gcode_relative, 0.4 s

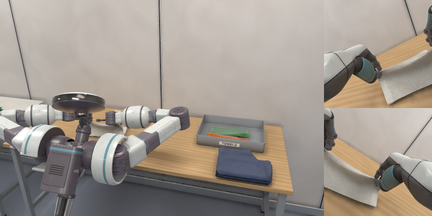R 743 90 896, 44 12 -89, 89 10 45, 1, tips 22 48 152, 30 70 154, 6 70 154. L 727 315 902, 46 -2 -89, -88 -10 -46, 0, tips 23 -49 151, 30 -70 154, 6 -70 154. Base. Camera -904 -743 1799, 88 27 -40, 28 -96 -2

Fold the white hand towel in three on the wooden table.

T1 G91 G1 X8.2 Y0.1 Z-6.4 A0.3 B-2.2 C-0.1 S0.0
T2 G91 G1 X9.6 Y1.0 Z-7.9 A0.1 B-1.9 C0.0 S0.2
